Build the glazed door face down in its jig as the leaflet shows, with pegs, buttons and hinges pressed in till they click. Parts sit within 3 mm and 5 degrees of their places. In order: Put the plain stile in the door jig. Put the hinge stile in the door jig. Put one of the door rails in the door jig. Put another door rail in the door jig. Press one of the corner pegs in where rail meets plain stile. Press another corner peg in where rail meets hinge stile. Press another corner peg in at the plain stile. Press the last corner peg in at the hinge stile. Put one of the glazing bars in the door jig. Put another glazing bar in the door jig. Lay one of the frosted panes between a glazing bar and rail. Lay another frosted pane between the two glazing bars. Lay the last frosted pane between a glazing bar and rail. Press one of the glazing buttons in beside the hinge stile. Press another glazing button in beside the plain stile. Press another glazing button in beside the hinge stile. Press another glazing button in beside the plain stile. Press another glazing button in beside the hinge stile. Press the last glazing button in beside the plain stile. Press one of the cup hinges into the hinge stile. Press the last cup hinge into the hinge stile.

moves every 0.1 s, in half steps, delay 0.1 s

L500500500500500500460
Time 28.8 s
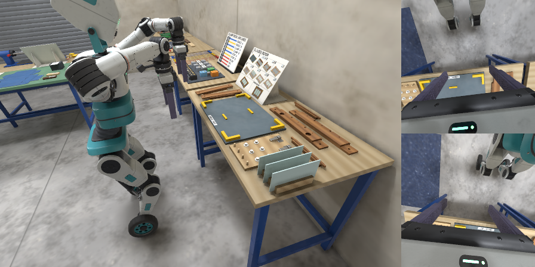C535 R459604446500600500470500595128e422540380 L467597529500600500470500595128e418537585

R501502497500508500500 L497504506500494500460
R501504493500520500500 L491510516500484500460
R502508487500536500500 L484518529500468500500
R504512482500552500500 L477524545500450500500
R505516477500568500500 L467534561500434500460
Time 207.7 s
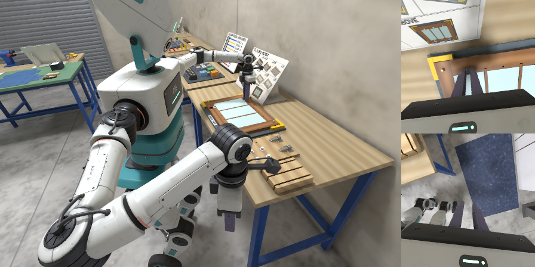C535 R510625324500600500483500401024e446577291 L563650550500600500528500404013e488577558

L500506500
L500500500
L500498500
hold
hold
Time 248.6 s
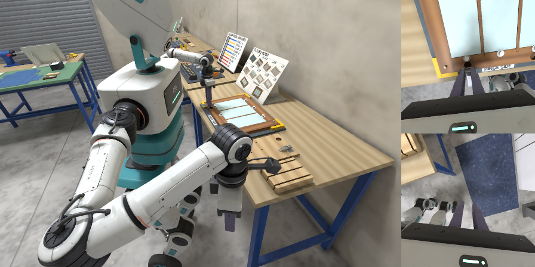C535 R510625324500600500483500401024e446577291 L502645533500600500528500404017e433568560

L521510505
L516512505
L505512502
L500512500
L500514500
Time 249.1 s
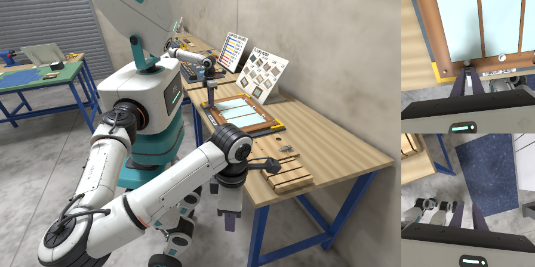C535 R510625324500600500483500401024e446577291 L505648533500600500528500404017e437568561

L500518500e503506501
L500518500
L500510500
hold
L500502500
L500496500
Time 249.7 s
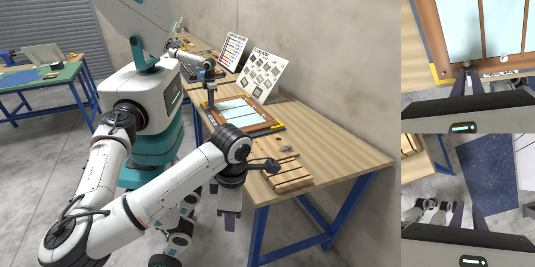C535 R510625324500600500483500401024e446577291 L505650533500600500528500404017e437568562

hold
hold
L500496500500500500517
hold
hold
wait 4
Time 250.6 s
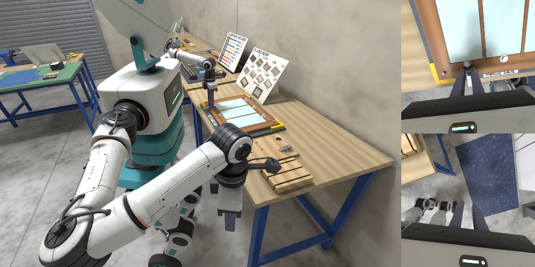C535 R510625324500600499483500401024e446577291 L505650533499600500528500404017e437568562

hold
hold
hold
L500498500
L500482500
L501464497
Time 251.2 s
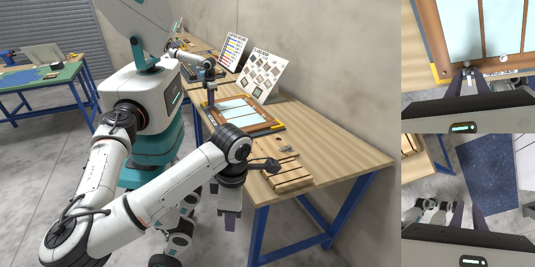C535 R510625324500600500483500401024e446577291 L505648533500600500528500404034e437568561

L508452489
L519450476
L540468453
L559490429
L573502412
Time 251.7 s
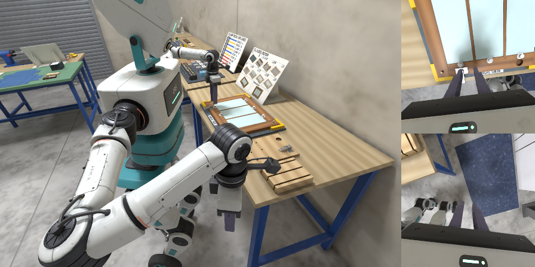C535 R510625324500600499483499401024e446577291 L513639523499600500528500404034e451570564

L580504404
L581506401
L582506400499500498500
L582504400e634516450
L582504400e622508440
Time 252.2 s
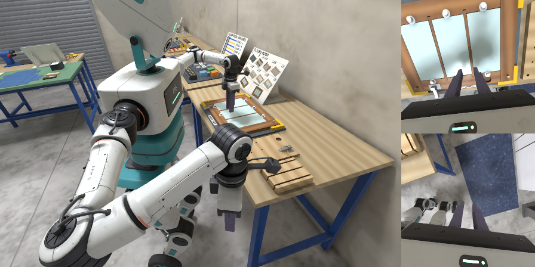C535 R510625324500600499483499401024e446577291 L535640496499600500528501404034e491576556

L583504402
L583504402
L583504402
L582504400
L583504402
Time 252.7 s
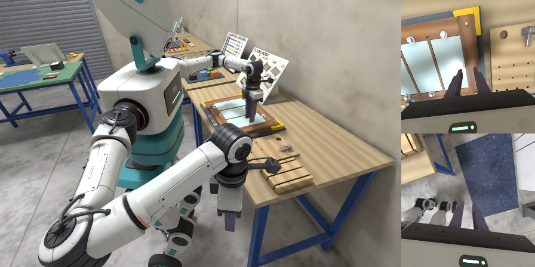C535 R510625324500600499483499401024e446577291 L558641469499600500528501404034e519579532

L585504401
L585504401
L584504404
L582504408
L579504411
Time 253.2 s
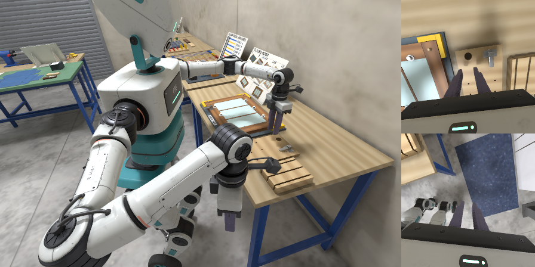C535 R510625324500600499483499401024e446577291 L580642442498600500528501404034e533579500

L565512428
L551524447
L532542471
L515554490
L507546501
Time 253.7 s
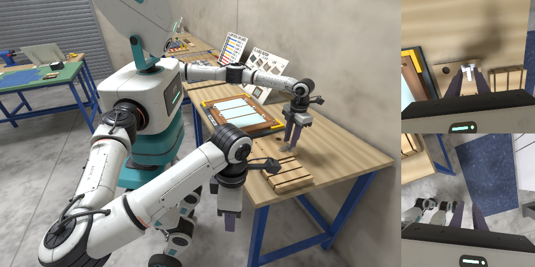C535 R510625324500600499483499401024e446577291 L590651429499600500528501404034e533581477

L505526504
hold
L501502502
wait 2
L501500502500500500466
hold
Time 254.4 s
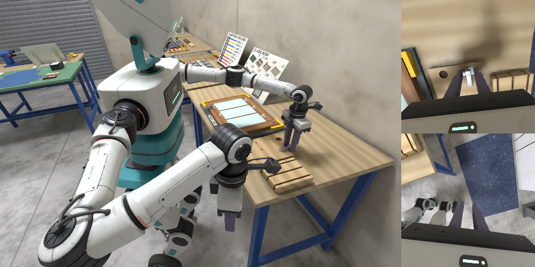C535 R510625324500600500483500401024e446577291 L591654430500600500528500404034e533583477

L500500500
hold
hold
hold
L500492500
L500476500
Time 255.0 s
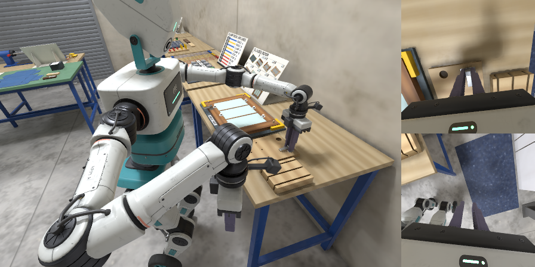C535 R510625324500600500483500401024e446577291 L591654430500600500528500404017e533583477

L496460505
L482450512
L462454526
L436472542
L417486557
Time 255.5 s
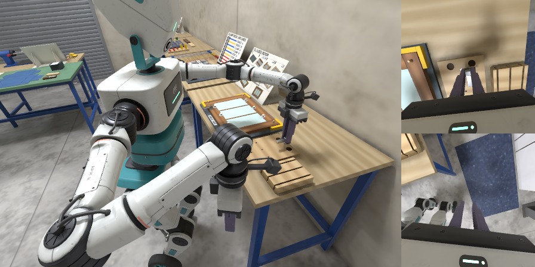C535 R510625324500600500483500401024e446577291 L585644434501600500528500404017e534579486

L406492565
L399492569
L395492571e463496604
L395490571
L394490569
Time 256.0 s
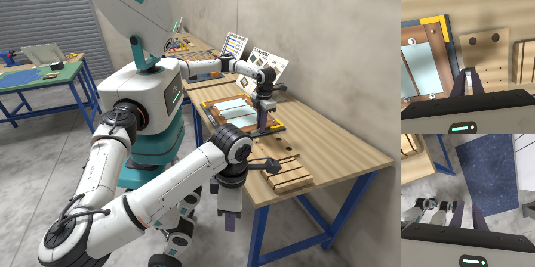C535 R510625324500600500483500401024e446577291 L559641452501600500528499404017e528579517

L394492569
L397492570
L397490570
L400490568
L410498561
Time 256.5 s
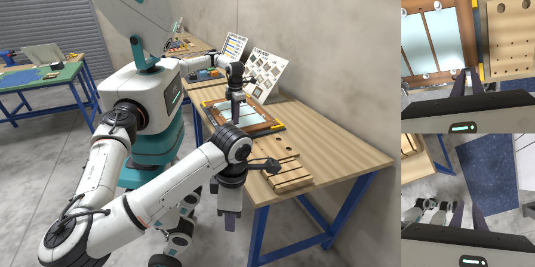C535 R510625324500600500483500401024e446577291 L531638471501600500528499404017e512578541

L431514545
L455526529
L478534514
L494530506
L498516501
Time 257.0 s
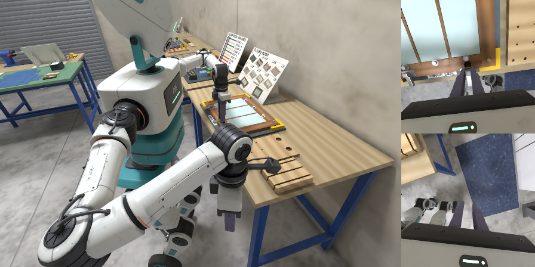C535 R510625324500600500483500401024e446577291 L517643480500600500528500404017e498578552

L500504500
hold
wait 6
L513506502
L521512505
L515512503
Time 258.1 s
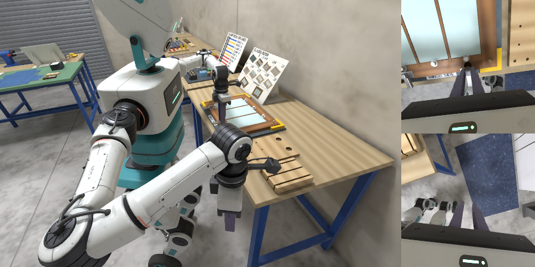C535 R510625324500600500483500401024e446577291 L518645480500600500528500404017e498579552

L505510502
L500512500
L500516500
L500518500
L500518500
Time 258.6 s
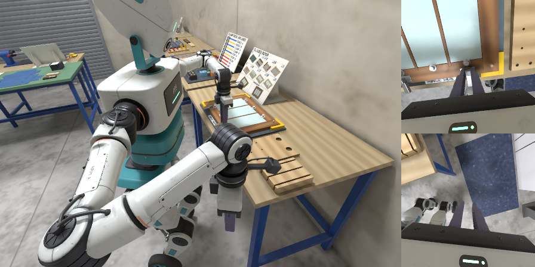C535 R510625324500600500483500401024e446577291 L520649481500600500528500404017e498581552

L500512500
L500508500
L500502500
L500496500
hold
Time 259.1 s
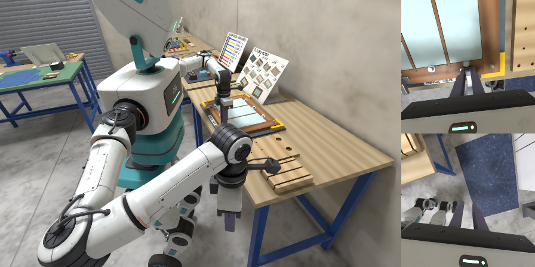C535 R510625324500600500483500401024e446577291 L520650481500600500528500404017e498581552

hold
L500496500500500500517
hold
hold
hold
hold
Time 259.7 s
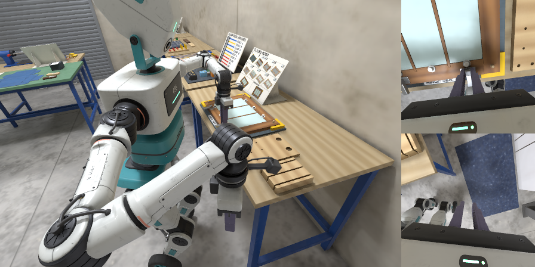C535 R510625324500600500483500401024e446577291 L520650481500600500528500404034e498581552

hold
L500498500
L500486500e501488502
L500470500
L500444500
L500424500
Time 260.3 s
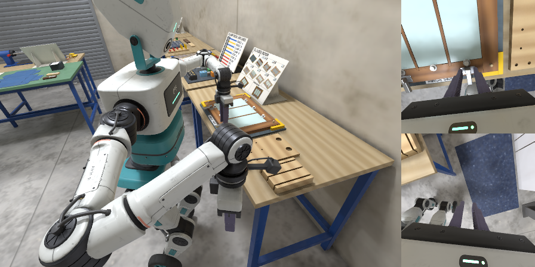C535 R510625324500600500483500401024e446577291 L520645481500600500528500404034e498578552

L500416500
L500418500
L500438500
L500460500
L500480500
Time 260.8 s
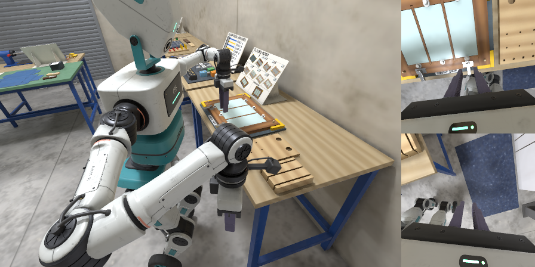C535 R510625324500600500483500401024e446577291 L520625480500600500528500404034e500573551

hold
hold
hold
hold
hold
